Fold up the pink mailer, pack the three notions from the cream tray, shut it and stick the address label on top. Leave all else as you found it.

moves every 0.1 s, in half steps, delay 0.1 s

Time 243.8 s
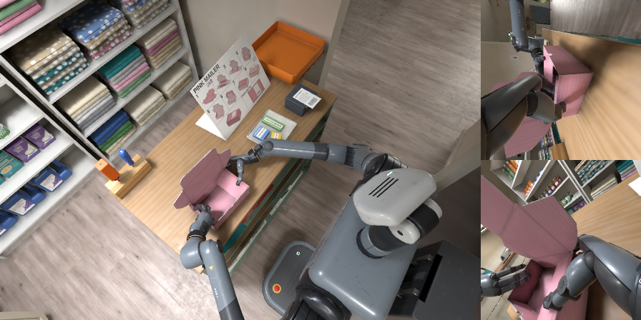C562 R471760374455521413414517548096t517491622i529604624m506607624r482607621e599732379 L444762331446568549433500426006t523447618i526426626m506423625r486436621e496735215

Rt493502500i500504498 Lt500499500m500499500
Lt501495497i499506500
Ri501505498
hold
R501510498t494503500 L498500499t501494496
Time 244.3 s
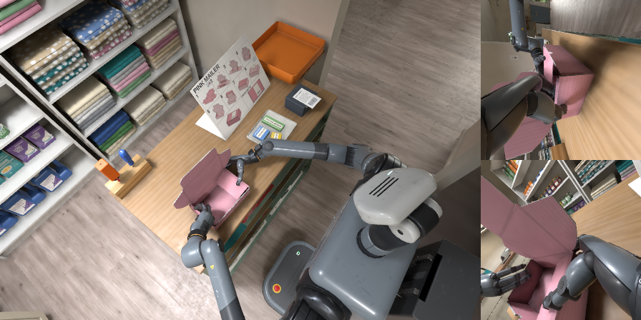C562 R472760374455521413414517548096t517490622i529605624m506607624r482607621e599732379 L444762331445568549433500426008t522449619i526427627m506423625r486436621e496736216

R500510500i500504498 Lt502490493
Lt503487491
Lt503485489
Lt503483489
Lt503482489
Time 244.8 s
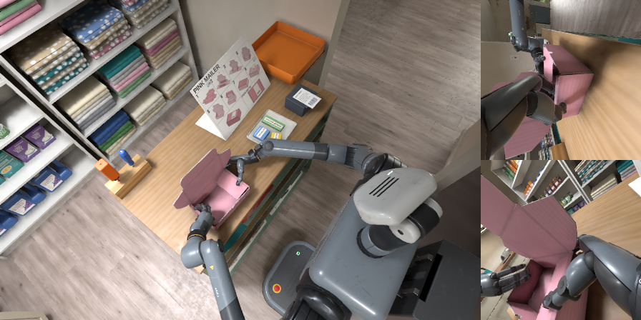C562 R472760374455521413414517548096t517491622i529606623m506607624r482607621e599732379 L444762331445568549433500425006t523447617i526426627m506423625r486436621e496735215

hold
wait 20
Ri501505497
hold
hold
hold
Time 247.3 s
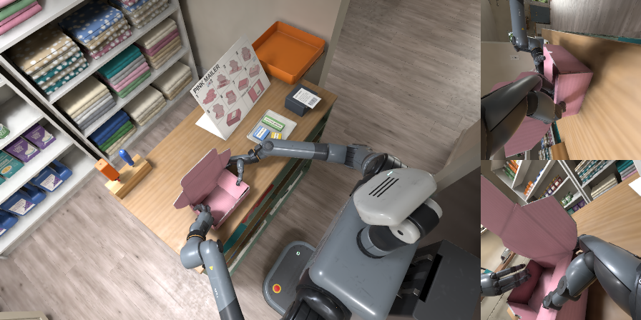C562 R471760374456521413414517548096t517491622i529607623m506607624r482607621e599732379 L444762331445568549433500426005t523445616i526424627m506423625r486436621e496735215

Ri501505497
hold
hold
Ri500503498
hold
Rt493502500i500502499
hold
hold
hold
Ri500502499
Ri500501499
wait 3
Ri500505498
hold
hold
Ri500504498
hold
hold
Ri500504498
hold
Ri501505497
Ri501506497
hold
Ri501506497
hold
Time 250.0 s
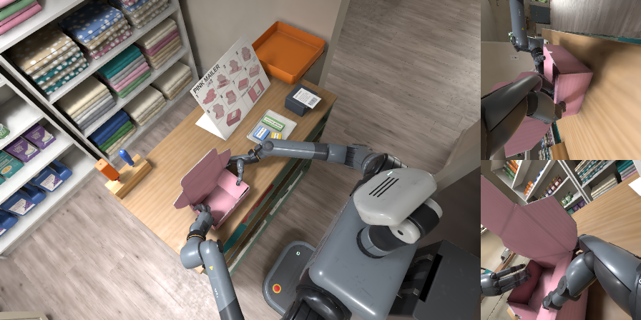C562 R472760374455521413414517548096t517490622i529608623m506607624r482607621e599732379 L444762331445568549433500426005t523445616i526424627m506423625r486436621e496735215

Ri500504498
Ri500503498
Ri500502499
hold
hold
Ri500502498
Ri500503498
hold
hold
Ri501505497
hold
hold
Ri501505497
hold
hold
hold
Ri500503498
hold
hold
hold
hold
hold
Ri500504497
hold
Ri501505497
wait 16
Lt499501501r500495500
hold
Lt499501501
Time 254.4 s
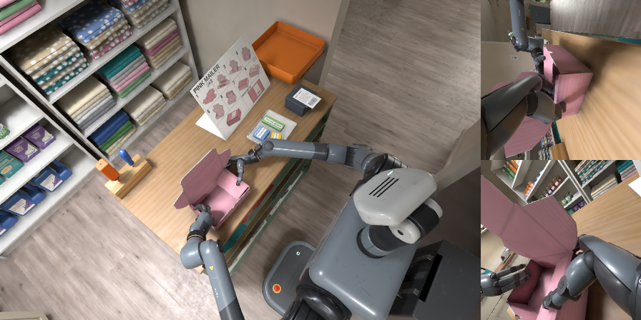C562 R472760374455521413414517548096t517490622i529608623m506607624r482607621e599732379 L444762331445568549433500426006t523446618i526425627m506423625r486433621e496735215

Lt500498498
Lt501495496
Lt501492495
Lt502489493
hold
Ri500503498
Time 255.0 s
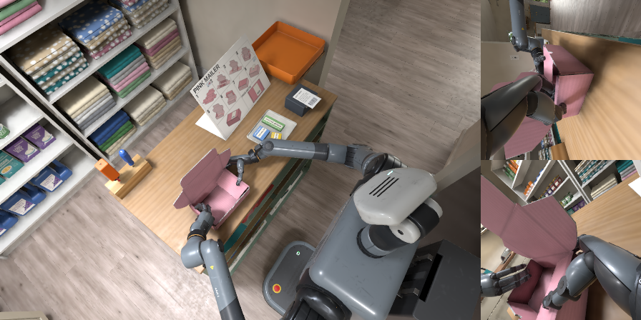C562 R472760374455521413414517548096t517490622i529608623m506607624r482607621e599732379 L444762331445568549433500425006t523447617i526426627m506423625r485431621e496736215

Ri500503498 Lt500497500
Lt500496500
Lt501494499
Lt501491497
Lt502489494
Lt502488492
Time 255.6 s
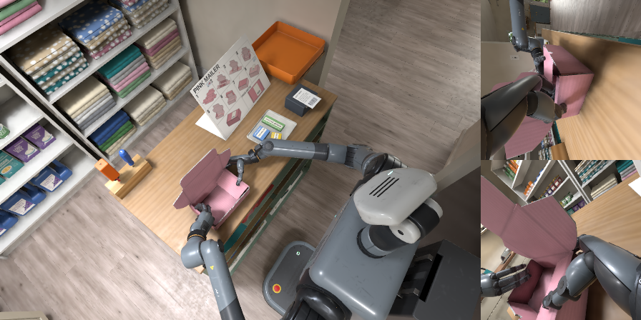C562 R472760374455521413414517548096t517490622i529607623m506607624r482607621e599732379 L444762331445568549433500425006t523447619i526426627m506423625r485431621e496735215

Ri500504497
hold
Ri500504498
Ri500503498
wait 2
L501508503
L500514504
L500518504
Ri500504498 L500522504
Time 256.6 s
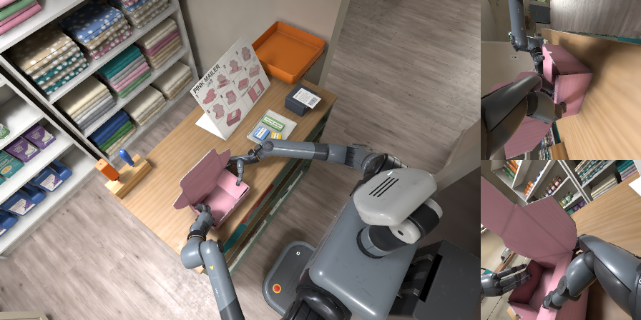C562 R471760374455521413414517548096t517490622i529607623m506607624r482607621e599732379 L444763331445568549433500425005t523446617i526426627m506423625r485431621e496736215

Ri501505497 L500528504t500499499
L500530504t501499499
L500526504t502497499r500500499
L499520502t502494497
Lt503490495r500502499
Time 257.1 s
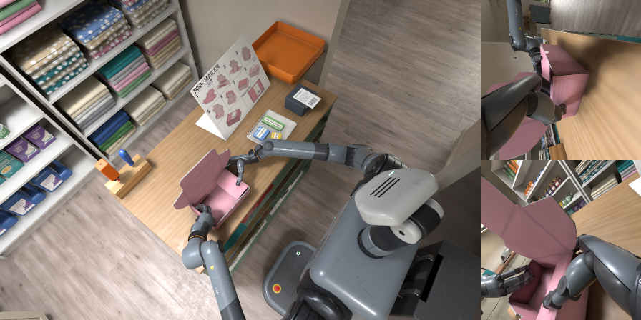C562 R472760374455521413414517548096t517491622i529608623m506607624r482607621e599732379 L444765332445567550433501426007t522449618i526428627m506423625r485429621e496736215

Rt494502500 Lt503486493r500503500
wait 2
Lt501495497
Lt502493496r500505500
Lt502490494r501507500
Lt503487493r501508500
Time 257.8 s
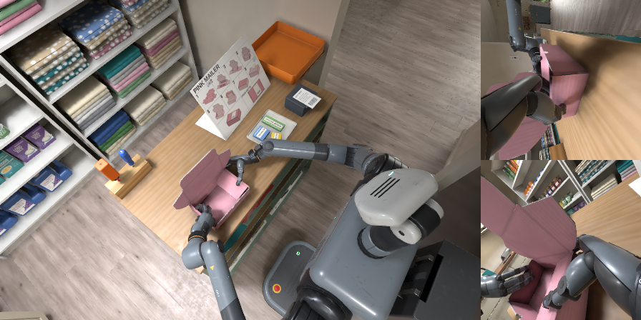C562 R472760374455521413414517548096t517491622i529608623m506607624r482607621e599732379 L444765331445567550433500426007t521449618i526427627m506423625r485429621e496736215

Lt504484491r501508499
Lt504481489r501509498
hold
Ri500503498
Ri500503498
Lt501495497r500502499
Lt501493496r500503498
Lt502491494
Lt503487493r500504498
Lt503485491r501506498
Ri500504497 Lt504482490r501508499
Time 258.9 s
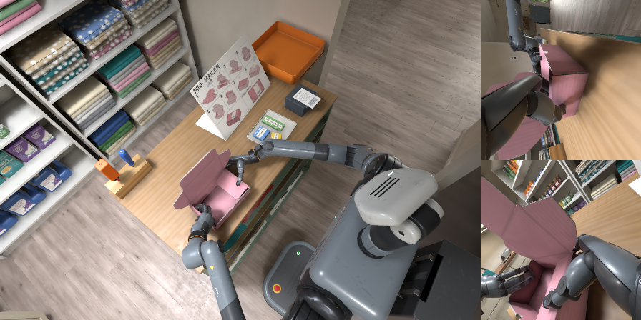C562 R472760374455521413414517548096t517491622i529607623m506607624r482607621e599732379 L444765331445567550433500426006t521448618i526427627m506423625r485429620e496736215

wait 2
Lt501497499r500503501
Lt501495497r500505500
Lt502493496r501506500
Lt502489494r501508499
Lt503486492r501509499
Lt504483490r501509498
hold
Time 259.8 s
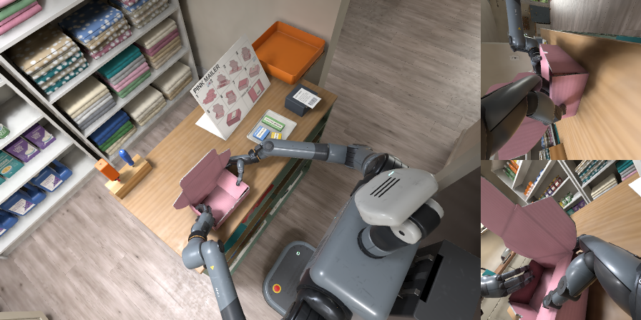C562 R472760374455521413414517548096t517491622i529608623m506607624r482607621e599732379 L444765331445567550433500426006t521448618i526428627m506423625r485430622e496736215

hold
hold
Ri500504497
hold
hold
hold
hold
hold
hold
hold
hold
hold
hold
hold
hold
hold
hold
hold
hold
Ri500503498
Ri500503498
Rt495502500
hold
hold
hold
Rt494502500
hold
hold
Ri500504497
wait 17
Rt493502499
hold
hold
Rt493501500
hold
hold
hold
hold
hold
hold
hold
hold
hold
hold
hold
Ri500503498
hold
hold
hold
hold
hold
hold
hold
hold
hold
hold
Ri500504497
hold
hold
hold
hold
hold
hold
hold
hold
hold
hold
hold
hold
hold
Lt501497499i500505499r500501500
Lt500499500i500502500
Lt500501500i500499500r500500501
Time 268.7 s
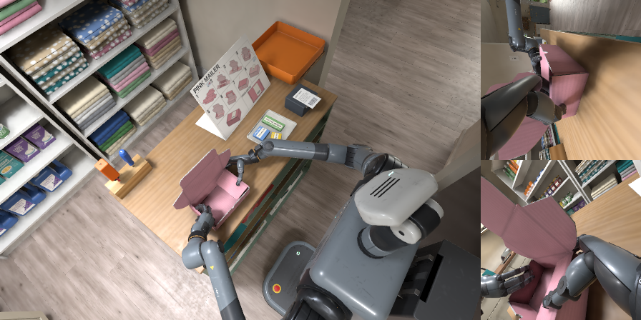C562 R472760374455521413414517548096t518491622i529608623m506607624r482607621e599732379 L444765331445567550433500426007t521449618i526428627m506423625r485429622e496736215

Lm500499500r500499500
Lt501501499i500498500m500497500r500499500
Lt501501500i500498500m500496500r500498499
Rt492502500i500503498 Lt500505501i500495499m500495500r500496499
Lt498525504i501494498m500491500r499491499
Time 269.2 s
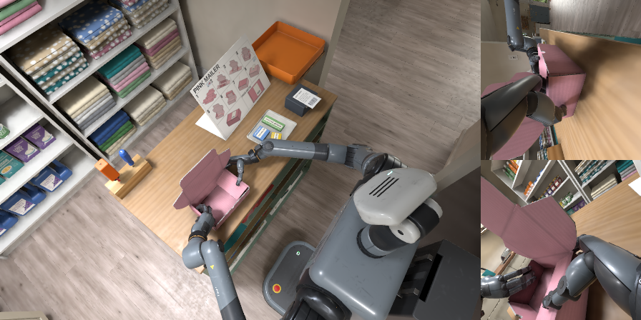C562 R471760374455521413414517548096t518490622i529608623m506607624r482607621e599732379 L444767331445568549433500426014t522452619i526424627m506419625r485426621e497736216

Ri500502498 Lt496528504i500496498m500492500
Ri500503498 Lt496524504i500499499m500495500r500496500
Lt497513502i500502500m500501500r500502500
Lt499507501i500502500m500503500r500504500
Lm500504500
